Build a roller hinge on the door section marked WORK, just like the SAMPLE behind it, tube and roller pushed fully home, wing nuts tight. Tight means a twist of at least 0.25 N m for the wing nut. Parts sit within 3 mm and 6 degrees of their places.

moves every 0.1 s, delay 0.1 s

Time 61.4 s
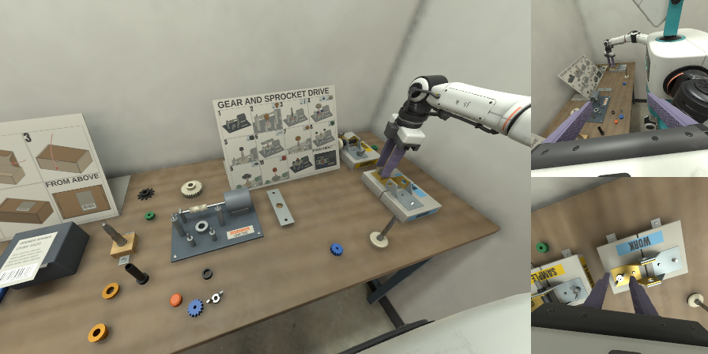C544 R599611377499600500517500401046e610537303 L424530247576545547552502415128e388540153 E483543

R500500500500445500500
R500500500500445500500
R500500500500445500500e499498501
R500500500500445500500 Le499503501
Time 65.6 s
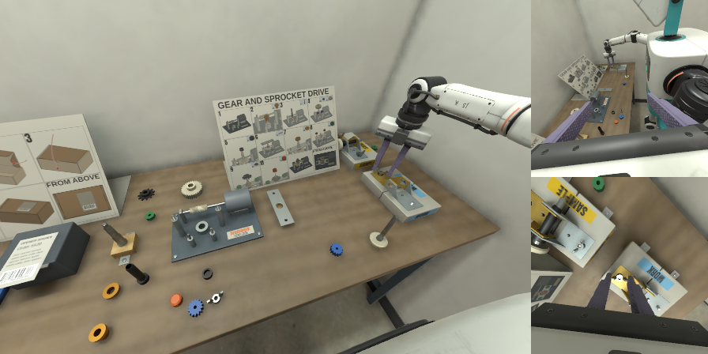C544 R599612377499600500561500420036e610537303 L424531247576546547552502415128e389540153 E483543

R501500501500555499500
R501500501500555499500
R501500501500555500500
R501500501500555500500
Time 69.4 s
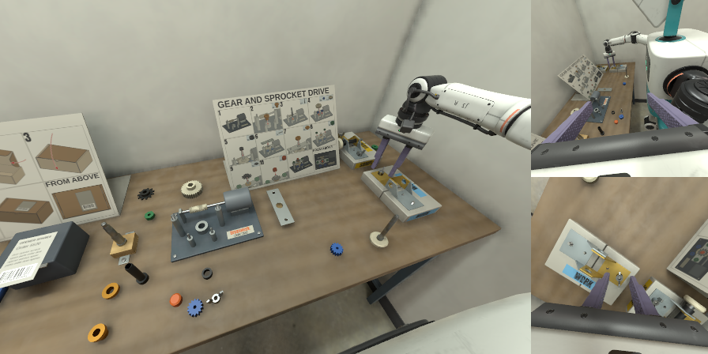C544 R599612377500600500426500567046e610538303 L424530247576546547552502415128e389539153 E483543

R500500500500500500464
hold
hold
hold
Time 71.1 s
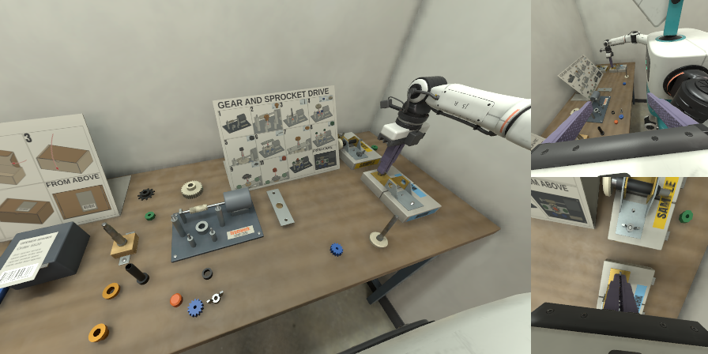C544 R599612377500600500599500514003e610538303 L424531247576545547552502415128e388540154 E483543

R500500501500555500500e498496501 Le500500499
R500500501500555500500
R500500501500555499500
R500500501500555500500
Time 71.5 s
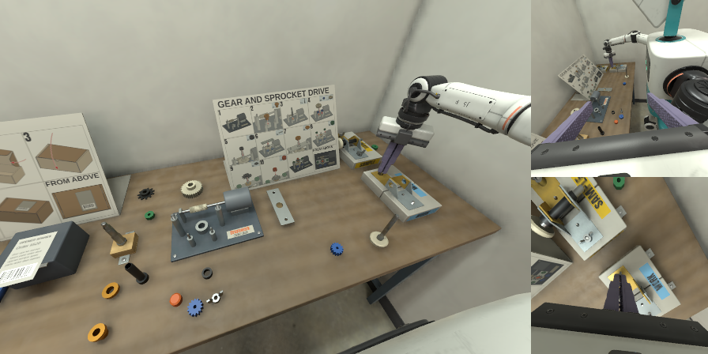C544 R599612377500600500576500435003e610537303 L424530247576546547552502415128e388540154 E483543

R500500501500555500500
R500500501500555500500
R500501501500555500500
R500501501500555500500
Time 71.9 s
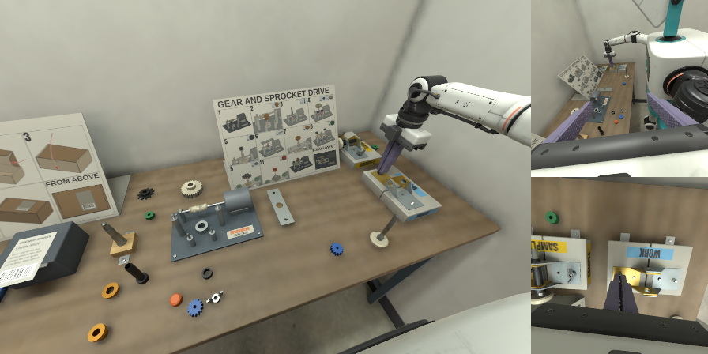C544 R599612377499600500501500400003e610537303 L424530247576545547552502415128e388540154 E483543

R500501501500555500500
R500501501500551500540e499496500
R500500501500533500540
R500500500500513500540
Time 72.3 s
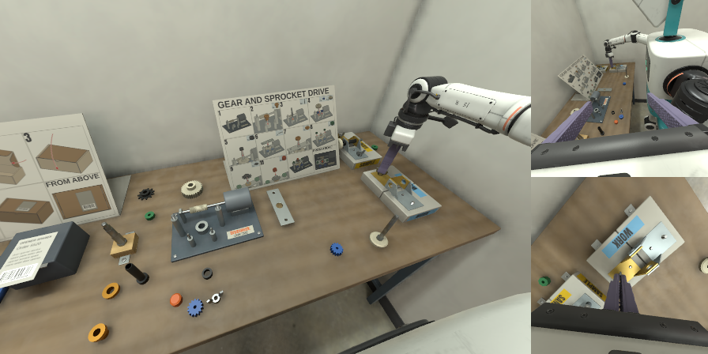C544 R599612377499600500436500423003e610537303 L424531247576545547552502415128e389540153 E483543

R500500500500504500540
R500500500500501500540
R500500500500500500526
hold
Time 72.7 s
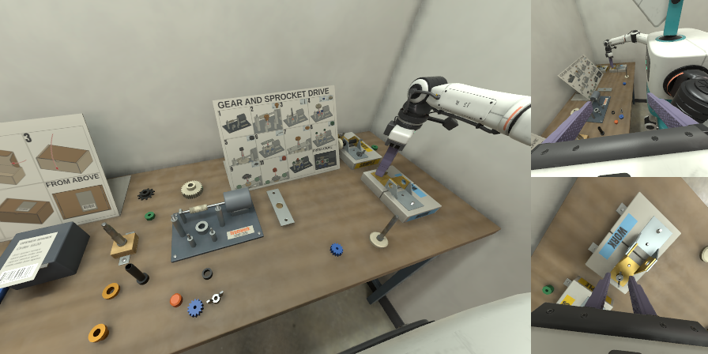C544 R599612377499600501434500425046e610536303 L424531247576545547552502415128e389540153 E483543

hold
hold
R500501500500478500500
R500500500500456500500
R500500500500450500500
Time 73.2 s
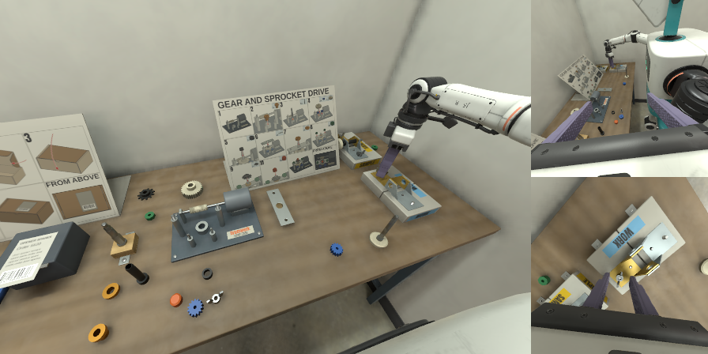C544 R599612377499600500462500408046e610537303 L424531247576546547552502415128e389540153 E483543

R500500500500450500500
R501500500500450500500
R500500500500450500500
R500500500500450500500
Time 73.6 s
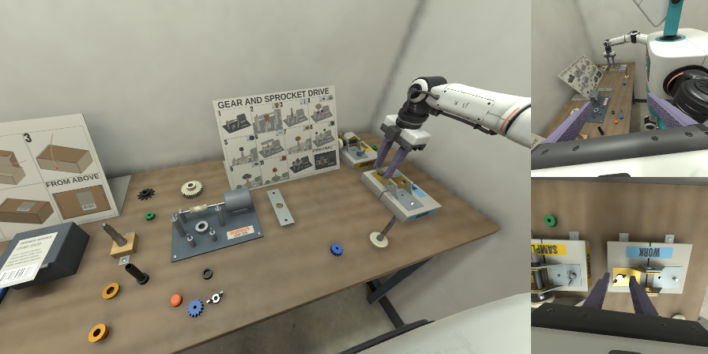C544 R599612377499600500537500407046e609538303 L424531247576546547552502415128e389540153 E483543

R500500500500450500500
R500500500500450500500
R500500500501450500500
R500500500501450500500e501497499 Le500500499
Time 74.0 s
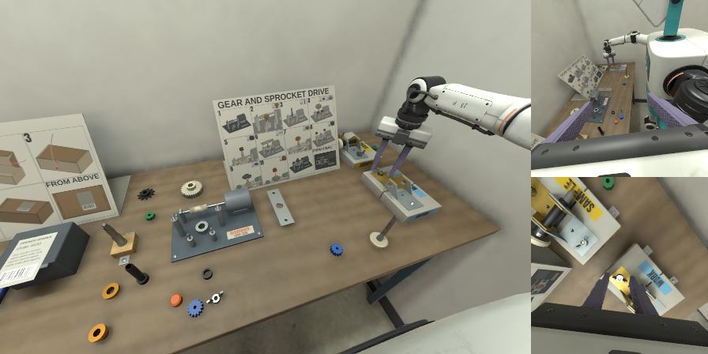C544 R599612377500600500592500460046e610538303 L424531247576546547552502415128e389540153 E483543

R501500500500450500500
R500499501500450500500
R500500500500450500500
R500501499499449500500
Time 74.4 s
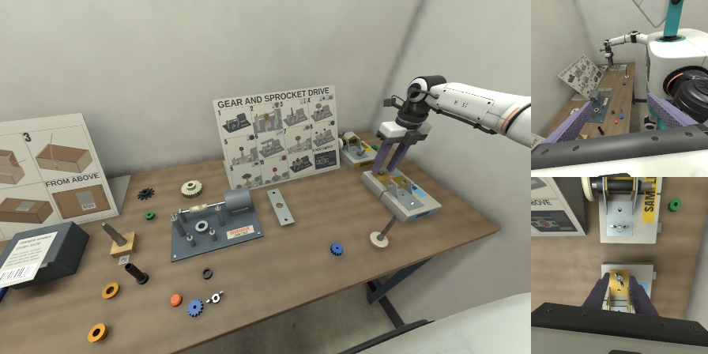C544 R599612377500600500593500536046e610537303 L424530247576545547552502415128e389539153 E483543

R500501500499453500460
R500500501500470500460
R500499500500488500460
R500500500500497501500
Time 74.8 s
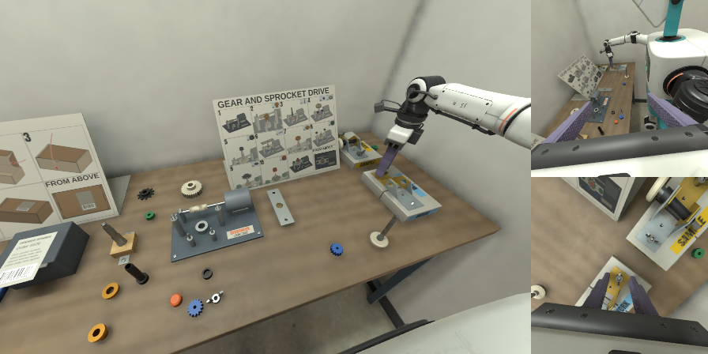C544 R600612377501600500566500575035e609538303 L424530247576546547552502415128e389539153 E483543

R500500500500499501465
R500500500500500500500
hold
hold
hold
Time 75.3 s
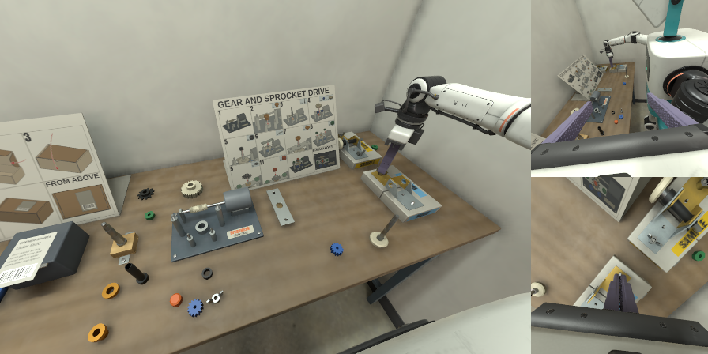C544 R599612377500600500566500575003e609538303 L424530247576545547552502415128e389539153 E483543

R500500500500520500500
R500500500500539499500
R500500500500544499500
R500500500500545500500
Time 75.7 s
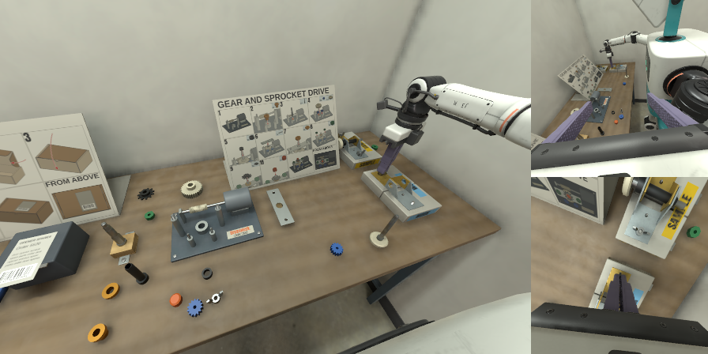C544 R599612377500600500593500537003e609538303 L424530247576546547552502415128e389539153 E483543

R500500500500545500500e500497501
R500500500500545500500 Le499503501
R500500500500545500500
R500500500500543500500
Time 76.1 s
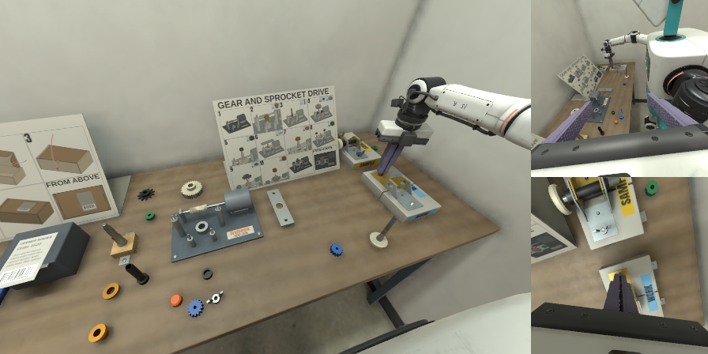C544 R599612377500600500595500469003e610538303 L424531247576545547552502415128e388540154 E483543

R500500500500531500500
R500500500500518500500
R500500500500513500500
R500500500500512500500
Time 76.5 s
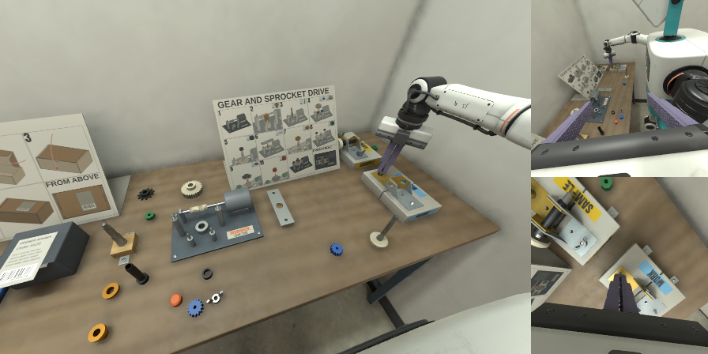C544 R599612377499600500578500438003e610538303 L424530247576546547552502415128e388540154 E483543

R500500500500512500500
R499500500500512500500
R499500500500512500500e499496501 Le500499500
R499500500500512500500
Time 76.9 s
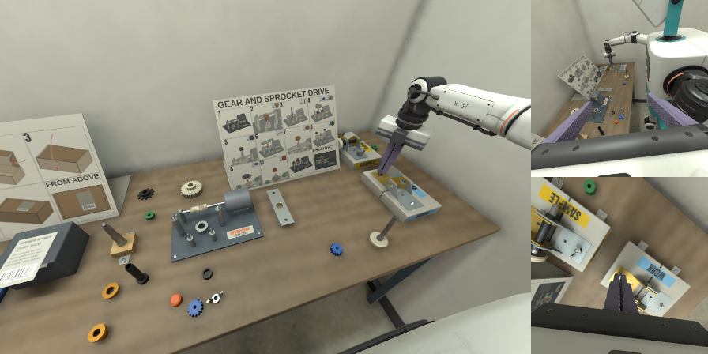C544 R599612377500600500566500425003e609537303 L424531247576546547552502415128e388540154 E483543

R499500500500512500500
R499500500500512500500
R499500500500513500500
R499500500500513500500
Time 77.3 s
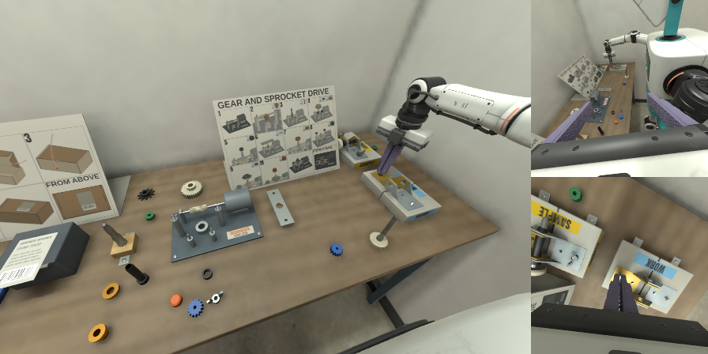C544 R599613377500600500553500415003e609537303 L424531247576546547552502415128e388540154 E483543

R499500500500513500500
R499500500500513500500
R499500500500510500500
R500500500500497500500
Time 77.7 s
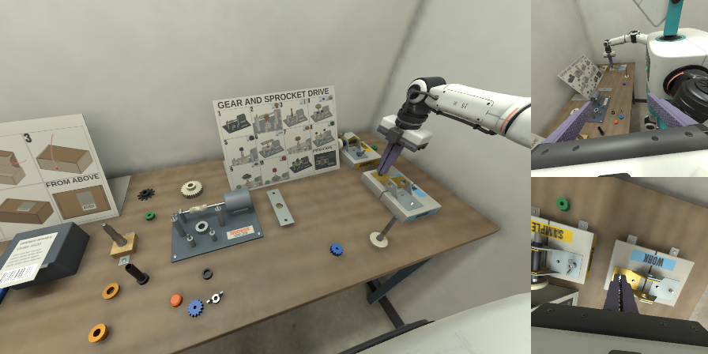C544 R599613377500600500540500408003e609537303 L424531247576546547552502415128e388540154 E483543

hold
hold
hold
hold
R500500500500502500500
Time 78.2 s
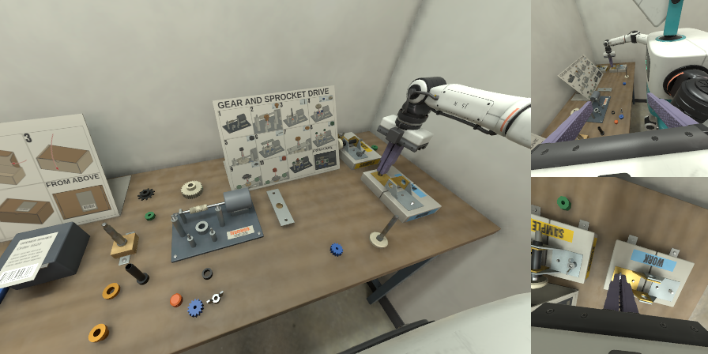C544 R600613377500600500543500410003e609537303 L424531247576545547552502415128e388540154 E483543

R500500500500506500500
R500500500500509500500
R500500500500510500500
R500500500500508500500
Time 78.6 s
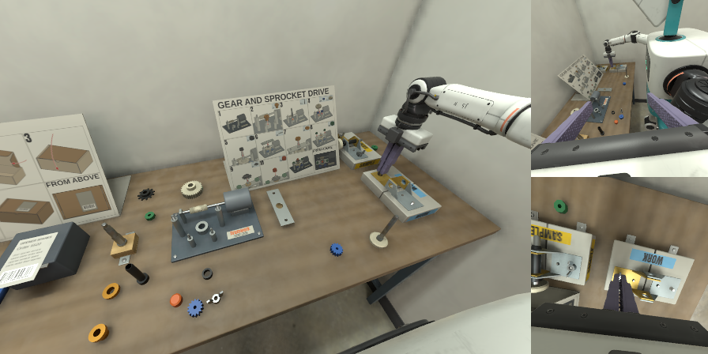C544 R600613377500600500536500407003e609537303 L424531247576546547552502415128e388540154 E483543

hold
hold
R500500500500502500521
hold
hold
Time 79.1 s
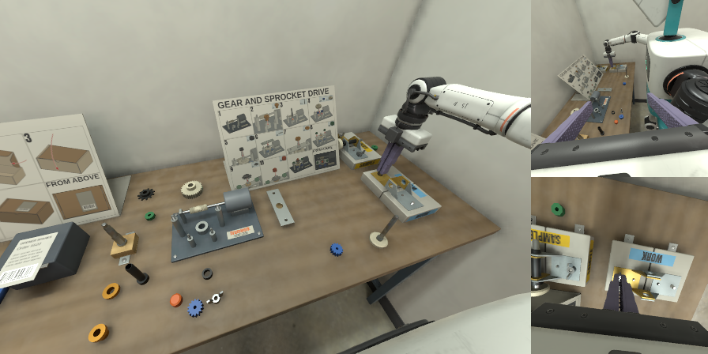C544 R600613377500600500534500406007e609537303 L424531247576546547552502415128e388540154 E483543

R500500500500502500500
hold
hold
R500497500
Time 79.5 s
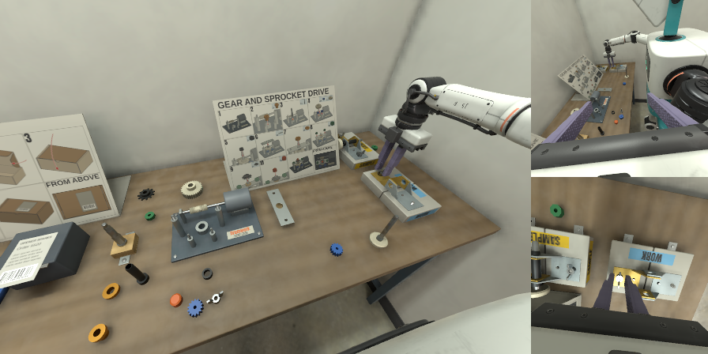C544 R600613377500600500532500405024e609537303 L424531247576546547552502415128e388540154 E483543

R499492500
R494485498500496500500
R487480494500491500500
R476479489500482500500
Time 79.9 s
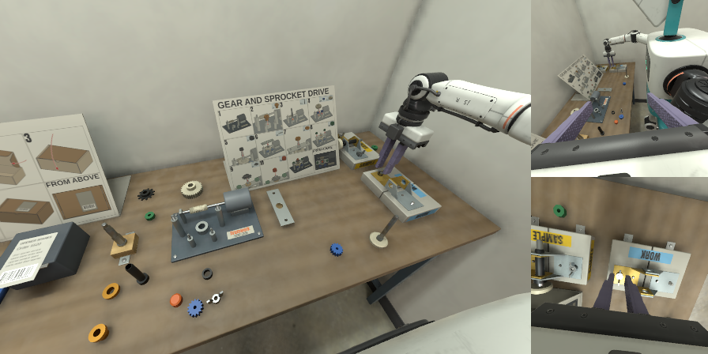C544 R597608376500600500536500407024e611535302 L424531247576546547552502415128e388540154 E483543

R464481484500473500497
R453484479500466500500
R446487476499462501500
R444489475499461501500
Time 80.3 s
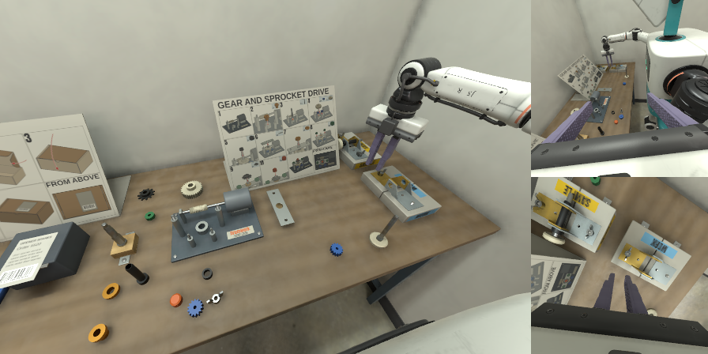C544 R577599367500600500578500437021e612533300 L424531247576546547552502415128e388540154 E483543

R443489475499460500500e491491507
R444489475499459500500
R443489475499460501500
R444489475499460501500
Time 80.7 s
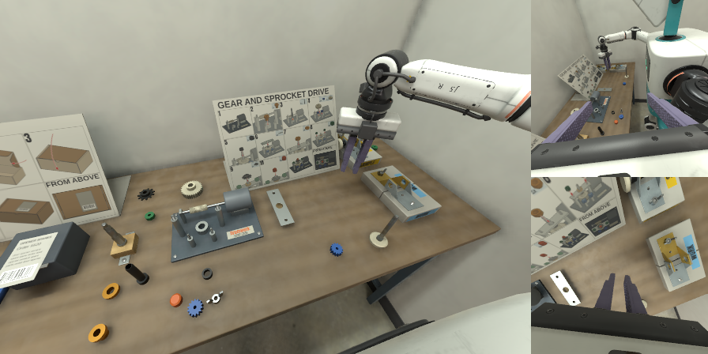C544 R555595357501600501599499487021e607530305 L424531247576546547552502415128e388540154 E483543

R444490475499460501500
R443490476499460501500
R444490476499460500500
R444490475499460500500e463491517
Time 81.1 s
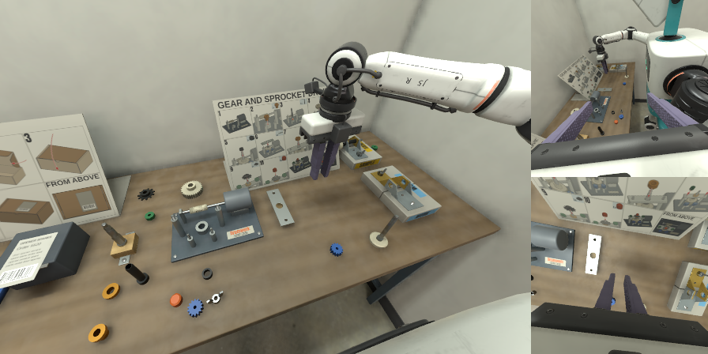C544 R527589344501600500583499555021e594528312 L424531247576546547552502415128e388540154 E483543

R444490475499460501500e461490515
R444492475500460501500
R443494476500460501500
R443497476499460501500
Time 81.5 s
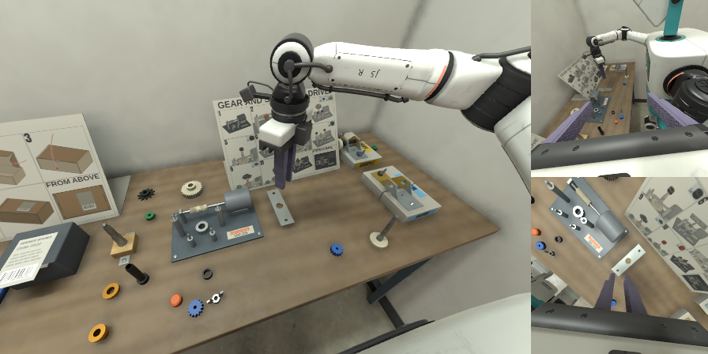C544 R504586334501600500542499591021e574524319 L424531247576546547552502415128e388540154 E483543

R443498475499460501500
R444499475500460501500
R445500475500460501500
R452502478500465501500
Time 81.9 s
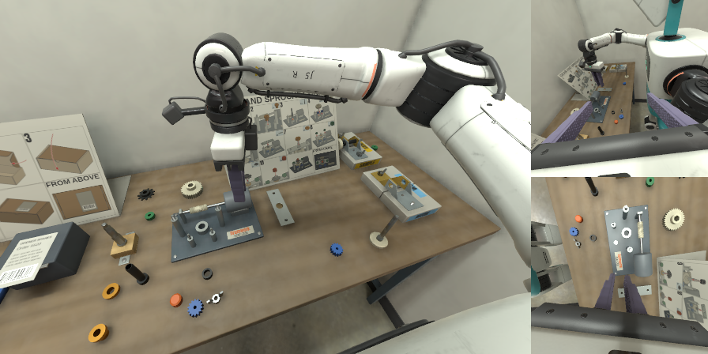C544 R479585323501600500481500598021e550525320 L424531247576546547552502415128e388540154 E483543

R462503483500472501500
R475504490500482501500
R487504495500491501500
R495502498500496501500
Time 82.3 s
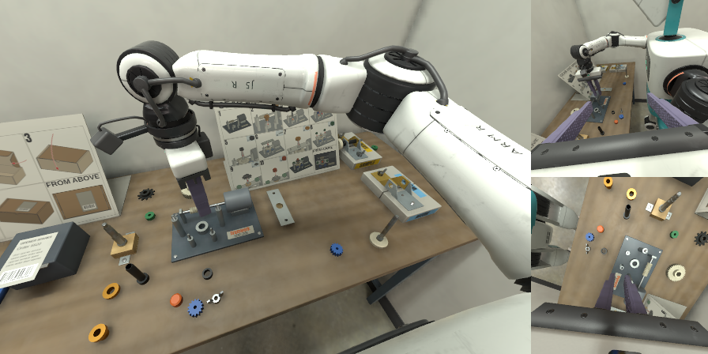C544 R464587316501600500447501585021e539526318 L424531247576546547552502415128e388540154 E483543

hold
hold
R500500500
B499500500
B491500498
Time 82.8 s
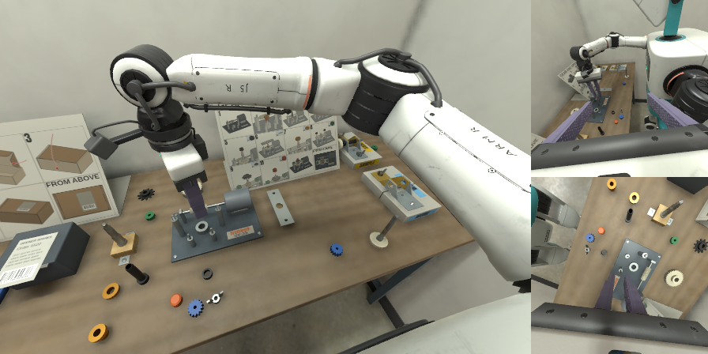C544 R464587316500600500445500583021e539526317 L424531247576546547552502415128e388540153 E483543

B477500495
B462500492
B451500490
B447501489
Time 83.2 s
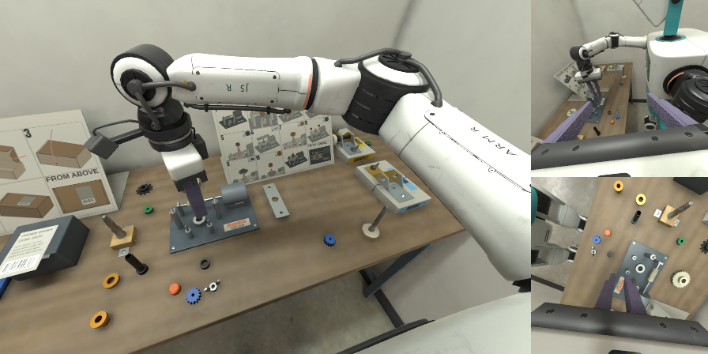C544 R464587316500600499445500583021e540526314 L424531247576546547552501415128e389540151 E483543

B449501490
B457500491
B469500493
B485500497
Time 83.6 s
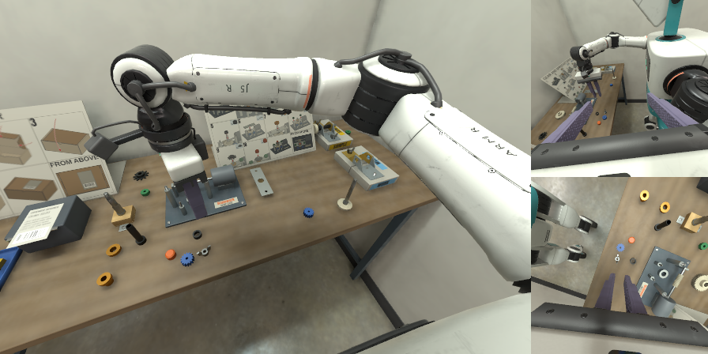C543 R464587316500600500445500583021e539526317 L424531247576545547552502415128e388540153 E483543

B498500505
B503500516
B502500522
B500500517
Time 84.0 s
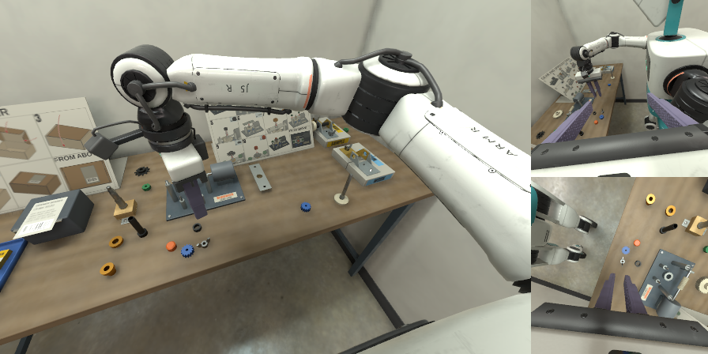C544 R464587316500600500445500584021e538526317 L424531247576546547552502415128e389540152 E483543

hold
hold
hold
hold
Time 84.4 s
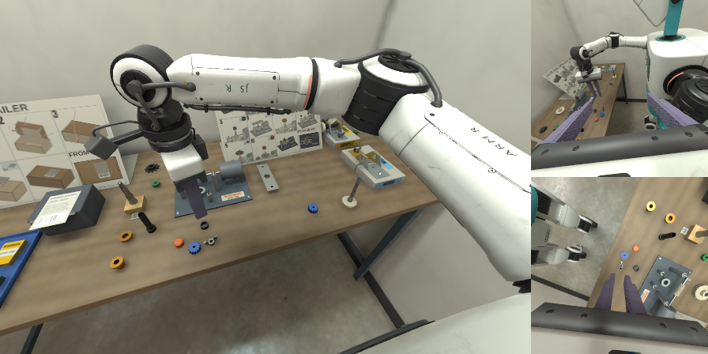C544 R464587316500600500445500583021e539526317 L424531247576546547552502415128e388540153 E483543

hold
R500507501
R499516502
R498525502
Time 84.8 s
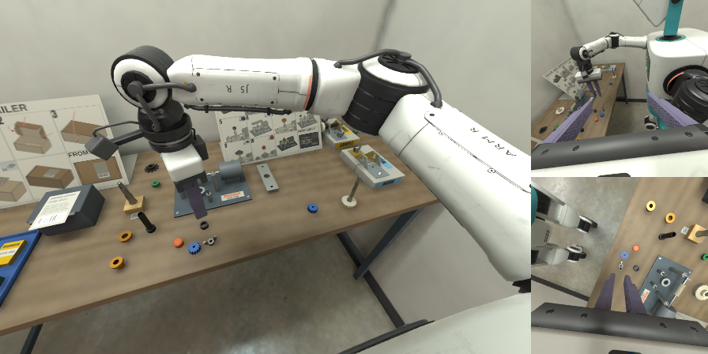C544 R463589316500600500445500583021e539528318 L424531247576546547552502415128e388540154 E483543

R498530501500501500500
R499526502
R499518501
R499509501
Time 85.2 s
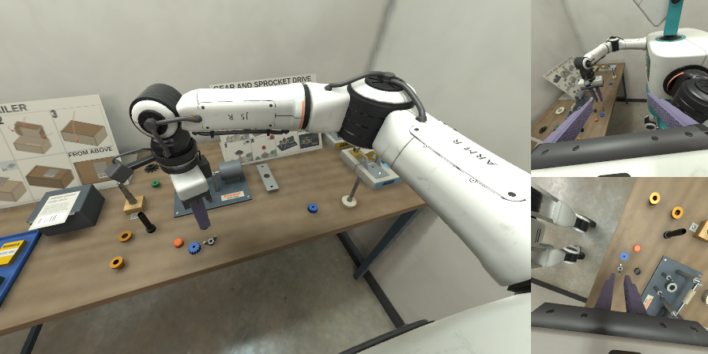C544 R463601317500600500446500584021e538533318 L424531247576546547552502415128e388540154 E483543

R500503500
hold
hold
hold
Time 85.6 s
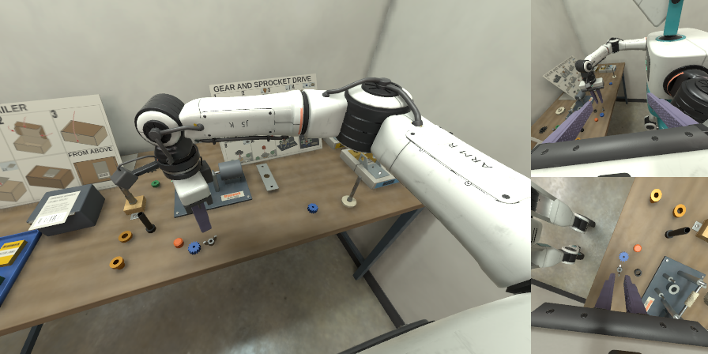C544 R463602317500600500446500584021e538534318 L424531247576545547552502415128e388540154 E483543

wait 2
R500504500
R500510500500499500500
R500518500500498500500
R500524500500498500500
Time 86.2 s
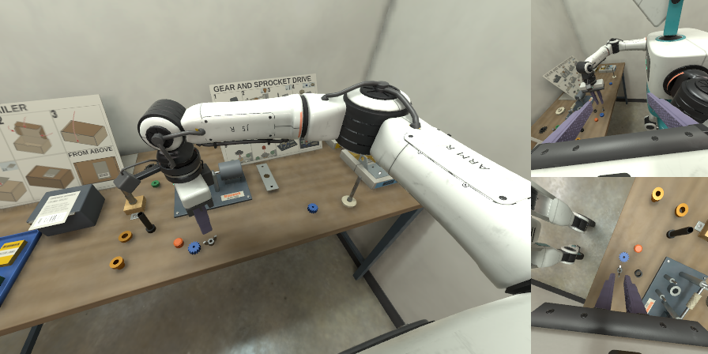C544 R463606317500600500444500583021e538536318 L424531247576546547552502415128e388540154 E483543

R500528500500498500500
R500528500
R500524500501499500500
R501519500
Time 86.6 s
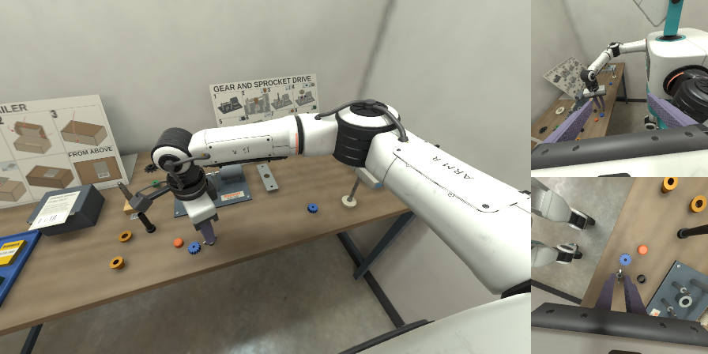C544 R463619317500600500442500582021e537542318 L424531247576546547552502415128e388540154 E483543

R500512500
R500507501
hold
hold
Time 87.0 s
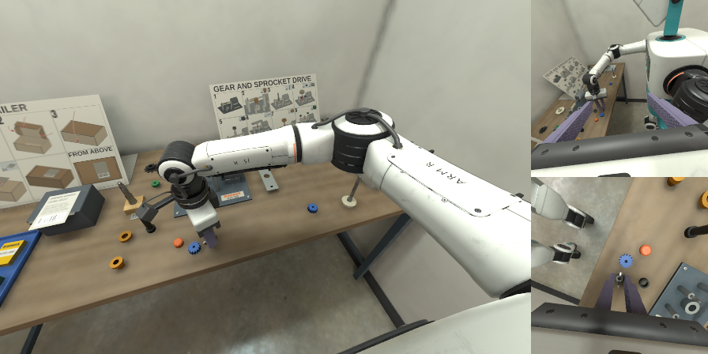C544 R463622317500600500442500582021e537544318 L424531247576546547552502415128e388540154 E483543

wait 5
R500500500500500500479
hold
hold
hold
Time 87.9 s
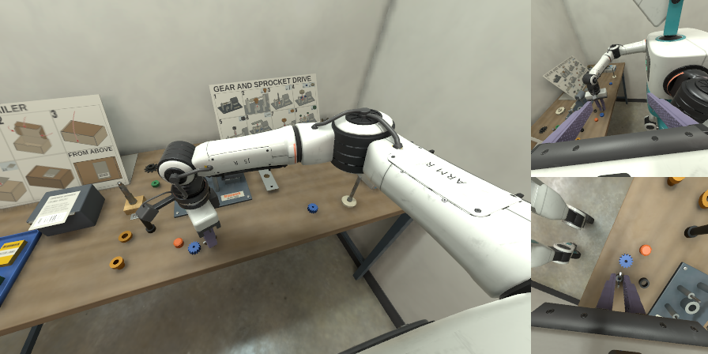C544 R463622317500600500442500582003e537544318 L424531247576545547552502415128e388540154 E483543

hold
hold
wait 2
R500497500
R501493500
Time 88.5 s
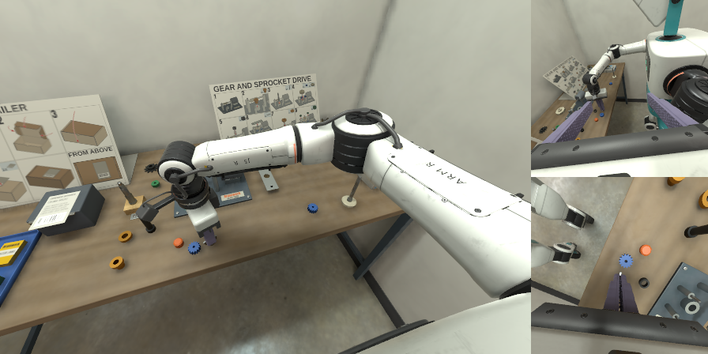C544 R463622317500600500442500582003e537544318 L424531247576546547552502415128e388540154 E483543

R506488505
R514485511499501500500
R525485521499503500500
R535487529500504500500
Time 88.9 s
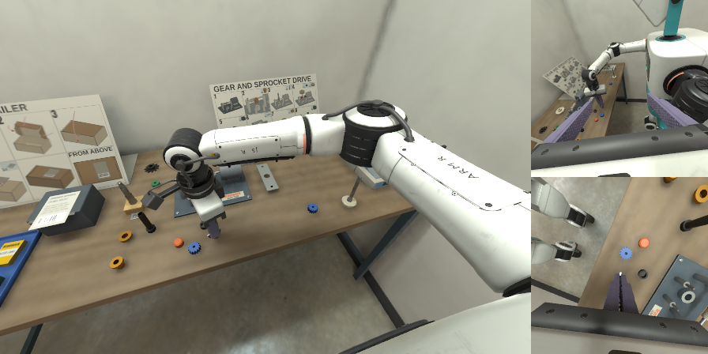C544 R469616323500600500444500583003e544540320 L424531247576545547552502415128e388540154 E483543

R543491534500504500500
R548494536500504499500
R551495536500504499500
R551495535500504499500
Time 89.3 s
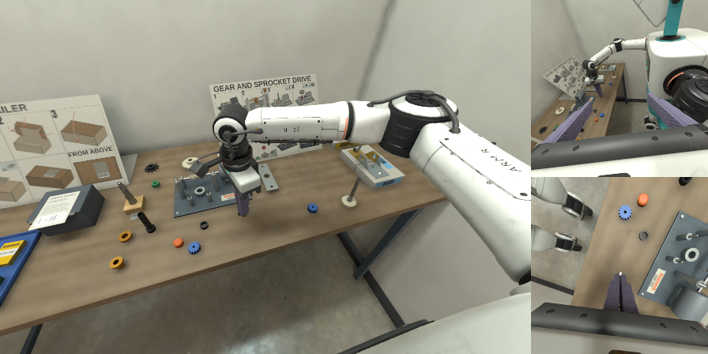C544 R490612338500600500449500586003e563539321 L424531247576545547552502415128e388540154 E483543

R552495534500504500500
R553495532500505500500
R555495530500505499500
R556495528500504499500
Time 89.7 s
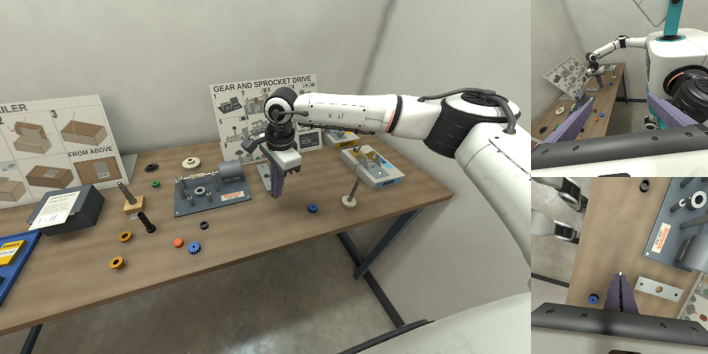C544 R517610355500600500456500590003e581538318 L424531247576545547552502415128e388540154 E483543

R556495526500504499500
R557495525500505499500e530495487
R558495523500505500500e528495487
R558495521500505500500e525496487
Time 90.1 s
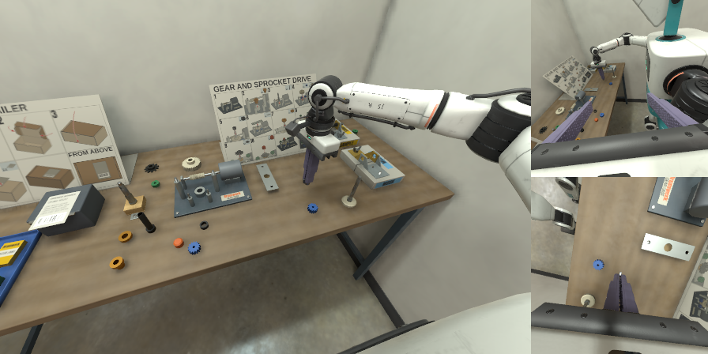C544 R540608364499600500462500592003e594536313 L424531247576545547552502415128e388540153 E483543

R559495518500505499500
R560494517501505499500
R560493515501505499500
R561494513500505499500
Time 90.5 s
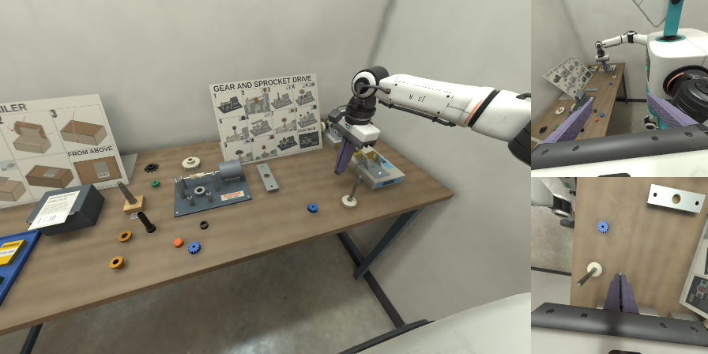C544 R566605372500600500469500595003e604536307 L424531247576545547552502415128e388540154 E483543

R560495512500506500500
R558496512500506500500
R552499509500505499500
R541503507500504499500
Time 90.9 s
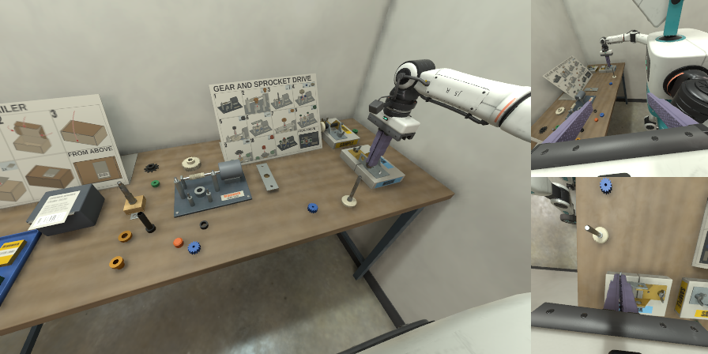C544 R592603377499600500477500597003e608536304 L424531247576545547552502415128e388540154 E483543

R527505505501503499500
R514505503
R506503501
hold
